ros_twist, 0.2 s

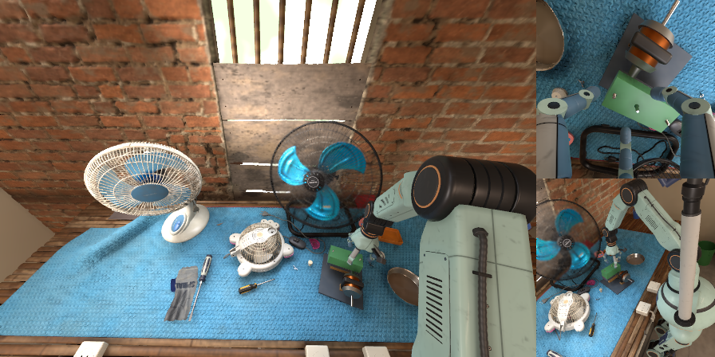R 463 -153 866, -1 0 -100, 34 94 0, 80, tips 0 -48 147, 41 24 146, -41 24 146. Base. Camera 57 211 1569, 80 1 -60, 1 -100 0

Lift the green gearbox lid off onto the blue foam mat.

twist: {linear: {x: 0.002, y: 0.000, z: -0.088}, angular: {x: 0.00, y: -0.02, z: 0.00}}
gripper: {position: 0.080}
thumb: {thumb_x: 0.000, thumb_y: 0.000, thumb_z: 0.000}
index: {index_x: 0.000, index_y: 0.000, index_z: 0.000}
middle: {middle_x: 0.000, middle_y: 0.000, middle_z: 0.000}
cmd_vel: {linear: {x: 0.000, y: 0.000}, angular: {z: 0.00}}
